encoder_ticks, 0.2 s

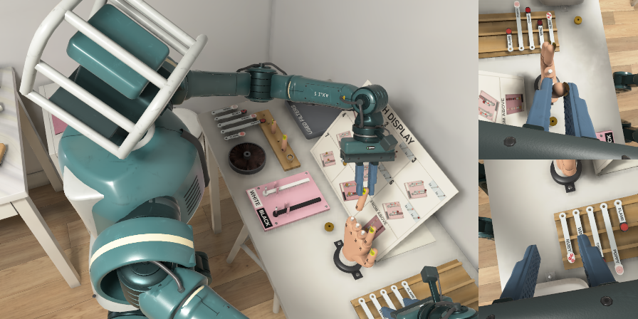R joints 86 46 -102 65 -52 74 -92, 535 -251 973, -12 52 -84, 98 22 0, 44. L joints 67 18 -53 79 -95 87 -44, 523 -4 1064, -5 -56 -83, -99 10 -1, 15. Torso joints 468. Base. Camera 147 -567 1930, 9 62 -78, 99 -14 0
3029,2569,883,2793,1451,2891,999,44,2805,2253,1443,2942,968,3040,1543,15,468,0,0,2048

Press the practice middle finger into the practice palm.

3029,2569,883,2793,1452,2891,999,44,2811,2201,1423,2888,951,3016,1530,0,468,0,0,2048
